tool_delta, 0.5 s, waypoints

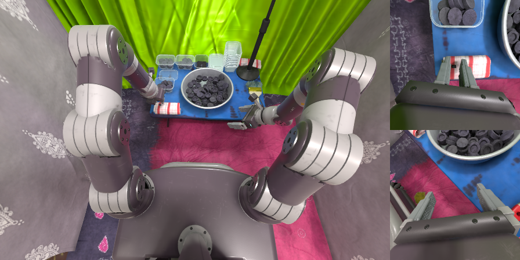R 193 679 413, -55 73 41, 58 -2 81, 94. L -175 679 512, 8 93 35, 98 0 -21, 23. Camera 739, 0 89 45, 100 0 0

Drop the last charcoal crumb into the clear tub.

R500500500 L491501522
